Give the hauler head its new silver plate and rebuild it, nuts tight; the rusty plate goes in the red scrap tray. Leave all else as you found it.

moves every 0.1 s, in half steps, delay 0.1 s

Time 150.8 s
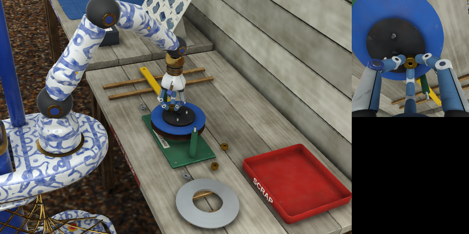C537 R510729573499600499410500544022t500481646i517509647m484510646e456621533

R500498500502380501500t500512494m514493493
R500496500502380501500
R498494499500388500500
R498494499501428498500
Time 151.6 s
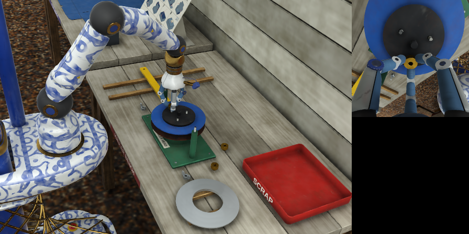C537 R510728573500600500420500440022t500481646i518509647m485510646e459622526

R501462489500528500500
R499434478500558500500
R498440453500582500500t500509496i487492493m510494494
R500466429500594500500t500510496i485491492m512493494
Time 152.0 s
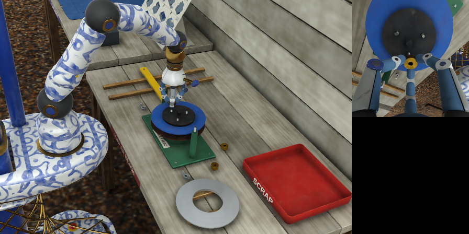C537 R509719570500600500406500465023t500481646i517510647m484510646e451618525

R502486415500598500500t500511495i483490491m514492493
R499494411500600500500t500512495
R497498411499600502500
R500500410499600502500
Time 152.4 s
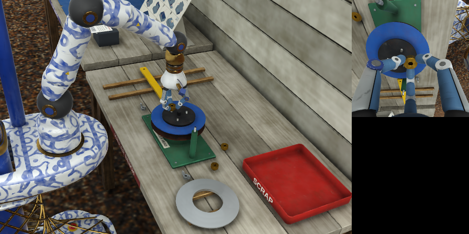C537 R510716555500600500404500528022t500481646i517510647m484510646e445615523

R500500410499600502500
R498500409497600501500
R500500410497600501500
R500500410498600499500
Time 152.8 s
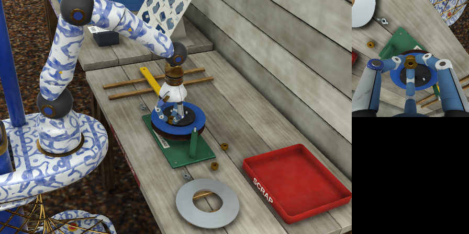C537 R509716535499600500448499585022t500481646i517510647m484510646e440614521

R498506413500600500500
R497518420500600500500
R500544429499598502500
R502568444497594501500
